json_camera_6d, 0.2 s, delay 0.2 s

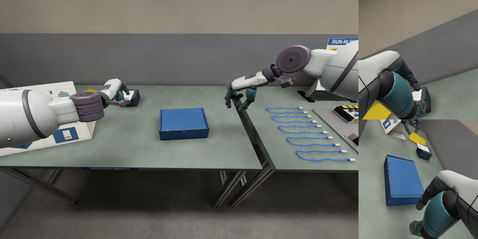R 255 -59 612, 0 72 69, -86 -36 37, 16, tips 21 33 153, 23 83 155, 9 55 93. L -262 -112 677, 15 20 97, 16 96 -23, 11, tips 22 -36 152, 23 -81 154, 9 -55 92. Base. Camera 585, 0 -72 -70
{"right": {"position": [0.255, -0.059, 0.612], "rotation": [-0.515, 0.593, -0.619, -0.857, -0.359, 0.369], "gripper": 0.016, "thumb": [0.021, 0.033, 0.153], "index": [0.023, 0.083, 0.155], "middle": [0.009, 0.055, 0.093]}, "left": {"position": [-0.262, -0.112, 0.677], "rotation": [0.975, -0.192, -0.108, 0.164, 0.960, -0.227], "gripper": 0.011, "thumb": [0.022, -0.036, 0.152], "index": [0.023, -0.081, 0.154], "middle": [0.009, -0.055, 0.092]}, "base": [0.000, 0.000, 0.000]}

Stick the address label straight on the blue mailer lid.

{"right": {"position": [0.255, -0.060, 0.612], "rotation": [-0.515, 0.593, -0.619, -0.857, -0.358, 0.370], "gripper": 0.016, "thumb": [0.021, 0.033, 0.153], "index": [0.022, 0.083, 0.155], "middle": [0.009, 0.055, 0.093]}, "left": {"position": [-0.341, -0.147, 0.704], "rotation": [0.990, -0.142, -0.015, 0.142, 0.990, -0.001], "gripper": 0.012, "thumb": [0.021, -0.034, 0.153], "index": [0.023, -0.082, 0.155], "middle": [0.009, -0.054, 0.093]}, "base": [0.000, 0.000, 0.000]}
